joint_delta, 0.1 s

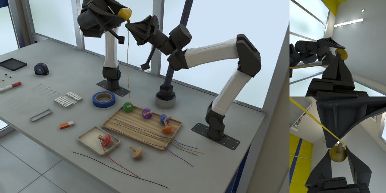R joints 29 -9 106 -54 39 64, 283 5 494, 0 89 46, -91 -20 37, 46. L joints 69 -19 131 -66 113 -76, 281 14 459, 60 -49 64, -6 77 64, 0. Camera 933 603 750, -66 -52 -54, -63 78 2

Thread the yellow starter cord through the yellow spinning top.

R500500500500500500495
